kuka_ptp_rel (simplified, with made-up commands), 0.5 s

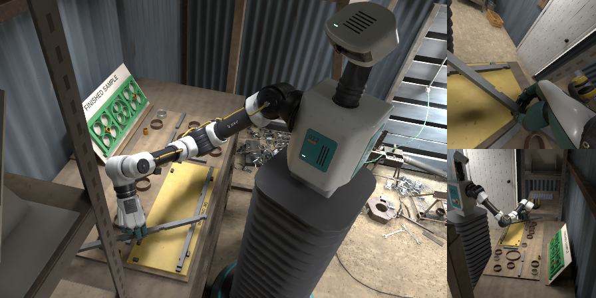R joints 13 40 99 73 -88 -54, 439 -336 78, 1 0 -100, 42 91 1, 10, tips 17 34 124, 24 59 126, 7 59 125, -10 43 56, -22 42 51. Torso joints 442. Base. Camera 743 189 959, -60 -45 -66, -66 75 9

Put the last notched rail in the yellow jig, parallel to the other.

PTP_REL {A1 -6.67, A2 11.06, A3 1.32, A4 15.25, A5 -4.21, A6 -18.89}
GRIP(0.0)
SET_thumb({thumb_x -1.0, thumb_y -0.1, thumb_z 0.0})
